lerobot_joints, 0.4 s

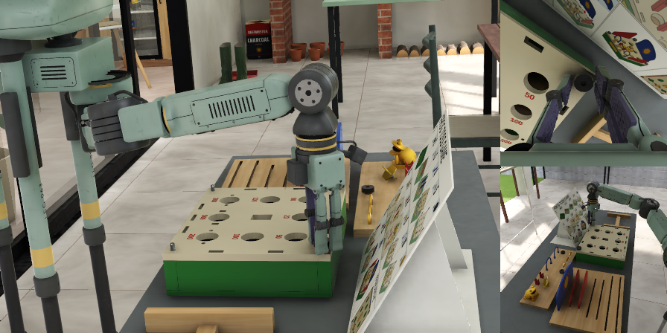R joints 71 102 -84 63 -82 100 -40, 724 -391 104, 0 0 -100, 56 -83 0, 34. Torso joints 564. Base. Camera 876 -1640 611, -20 94 -29, 98 18 -7
{"j1.pos": 70.6, "j2.pos": 101.8, "j3.pos": -84.2, "j4.pos": 63.1, "j5.pos": -81.7, "j6.pos": 100.4, "j7.pos": -40.4, "grip.pos": 28, "t1.pos": 563.9, "forward.pos": 0.0, "left.pos": 0.0, "turn_left.pos": 0.0}

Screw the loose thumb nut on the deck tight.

{"j1.pos": 70.8, "j2.pos": 101.0, "j3.pos": -82.7, "j4.pos": 63.7, "j5.pos": -83.2, "j6.pos": 101.0, "j7.pos": -92.0, "grip.pos": 28, "t1.pos": 563.9, "forward.pos": 0.1, "left.pos": 0.0, "turn_left.pos": 0.0}
